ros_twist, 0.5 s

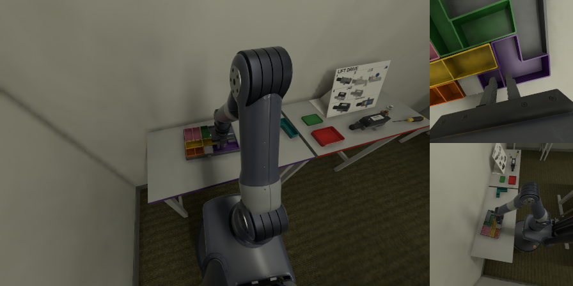R 449 50 52, 1 0 -100, 6 -100 0, 21. Base. Camera 13 144 712, 57 -8 -82, -13 -99 0

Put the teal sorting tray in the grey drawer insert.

twist: {linear: {x: 0.052, y: -0.139, z: 0.047}, angular: {x: 0.00, y: 0.00, z: 0.06}}
gripper: {position: 0.021}
cmd_vel: {linear: {x: 0.000, y: 0.000}, angular: {z: 0.000}}
